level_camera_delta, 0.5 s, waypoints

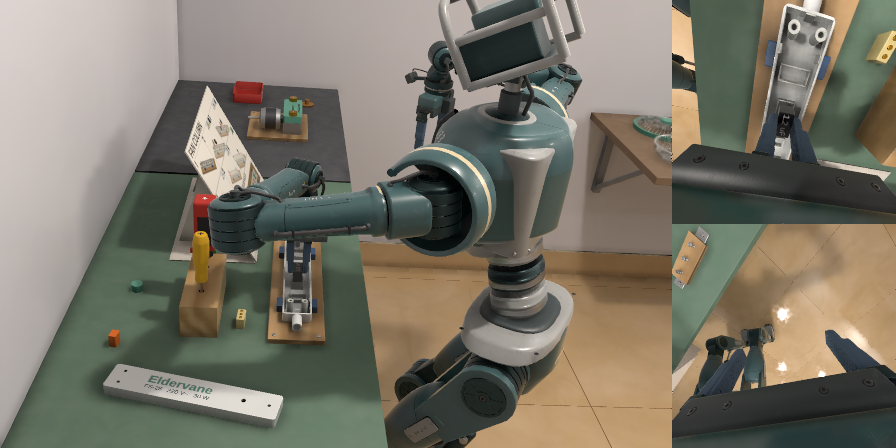R 286 657 1655, -1 100 0, 54 0 84, 110. L -18 798 1243, 0 100 0, -100 0 -5, 19. Base. Camera 862, 4 49 87, 100 -8 0

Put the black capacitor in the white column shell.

R500500500 L501512499500501500491 B500500500
